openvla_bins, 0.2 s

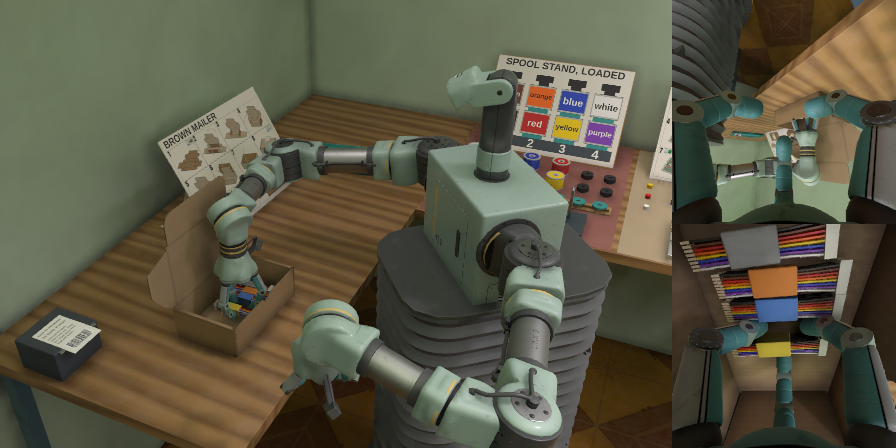R -218 185 1570, 1 84 54, 54 45 -71, 40, tips 0 -28 146, 24 14 147, -24 14 147. L -38 246 1191, -13 39 91, -74 58 -35, 45, tips 0 31 133, 27 -15 132, -26 -15 133. Base. Camera 1817, -1 -84 -54

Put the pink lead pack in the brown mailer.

128 115 119 128 128 128 71 128 128 128 128 128 128 128 128 128 128 128 128 128 128 128 81 128 128 128 128 128 128 128 128 128 128 128 128
